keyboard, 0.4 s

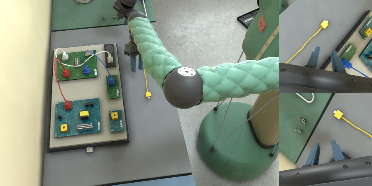R -92 1022 1166, -21 93 29, 78 34 -53, 32. L -16 1032 859, -2 90 -44, -75 -31 -58, 32. Base. Camera 1131, 0 82 57, 100 1 0

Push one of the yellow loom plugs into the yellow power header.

R> d34 f5 w38 i17 q15 l13 L> d29 f14 s45 k13 e15 l17
